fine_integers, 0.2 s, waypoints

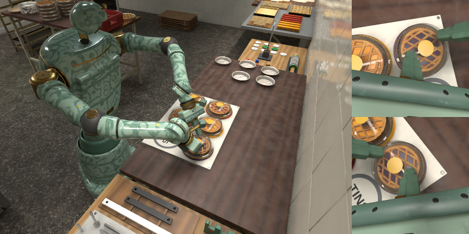R 723 -94 71, 25 53 -81, 91 -42 0, 0. L 692 -14 71, 52 -23 -82, -41 -91 0, 0. Base. Camera 921 -698 790, -34 67 -66, 89 45 0
72272,-9410,7109,-22796,-14662,-7419,0,69208,-1358,7121,28209,-6067,8912,0,0,0,0

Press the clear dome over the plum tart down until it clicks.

72186,-9370,6292,-22812,-14641,-7396,0,69266,-1355,6485,28219,-6074,8894,7,7,1,2
